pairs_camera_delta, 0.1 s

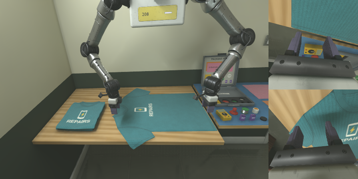R -124 133 1046, 6 89 46, 16 -46 87, 58. L 472 116 1005, 6 88 46, -6 -46 89, 56. Base. Camera 1497, -6 -89 -46

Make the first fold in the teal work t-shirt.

R: position x=-4 y=+5 z=+21 rotation rx=-0.3 ry=-4.4 rz=-2.3 | L: position x=+9 y=+4 z=+20 rotation rx=+0.3 ry=+4.5 rz=+2.3 grip=-2 | base forward=+0 left=+0 turn_left=+0.0
